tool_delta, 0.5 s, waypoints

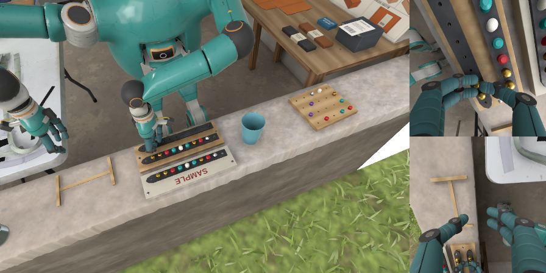R -462 557 380, 1 100 1, -35 -1 94, 33, tips 0 -25 145, 12 24 146, -12 24 147. L -201 651 429, 1 100 0, -7 0 -100, 1, tips 0 11 130, 12 -8 131, -12 -7 130. Base. Camera 679, -4 82 57, 100 5 0

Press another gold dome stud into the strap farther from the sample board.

R500500499500500500501t500499500i500499500m500500500 L500499500500500500513t500505500i500493500m500492500 B500500500
